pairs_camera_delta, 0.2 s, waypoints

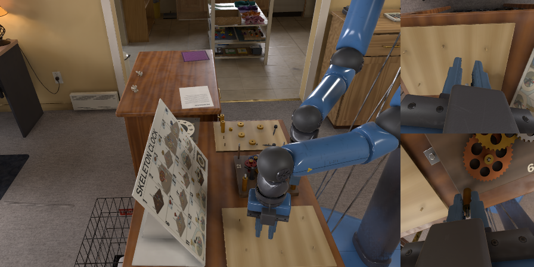R 295 141 977, 2 81 58, 22 -57 79, 14. L 162 246 787, 2 81 58, -98 -10 18, 20. Base. Camera 752, -2 -81 -58

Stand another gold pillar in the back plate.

R: position x=+0 y=+1 z=+1 rotation rx=+0.1 ry=-0.1 rz=-0.2 grip=+9 | L: position x=+0 y=-1 z=+0 | base forward=+0 left=+0 turn_left=+0.0
